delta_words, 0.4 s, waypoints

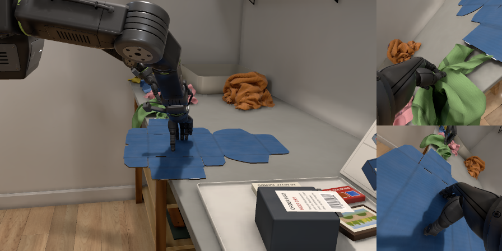R -26 377 1090, 1 100 3, 15 -3 99, 81, tips 13 -9 103, 18 89 104, 3 89 105, -11 90 102, -24 88 86. L -108 347 1465, -2 100 0, -99 -2 -11, 0, tips 28 -52 99, 17 -55 105, 4 -39 102, -11 -44 103, -23 -46 92. Base. Camera 390, 1 28 96, 100 -3 0

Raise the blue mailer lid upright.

R down 14 near 4 tipaway 0 close 11t493505500i500500500m501488503r500500500 L right 43 up 3 near 3 tipaway 0 open 1t489484490i500518493m500501499l500500500 B500500500
